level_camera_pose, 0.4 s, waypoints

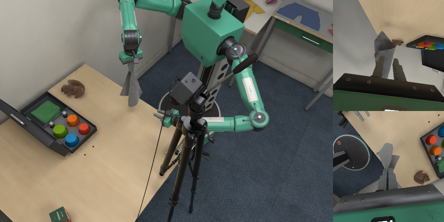R -84 1002 979, 0 100 1, -86 1 -50, 2. L 77 1231 860, -73 38 57, -61 0 -79, 23. Base. Camera 1418, 9 81 58, 99 -11 0
R479750495500600501414501450002 L519808465427538557439500421023 B500500500

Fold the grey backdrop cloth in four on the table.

R479750495500600501414501450000
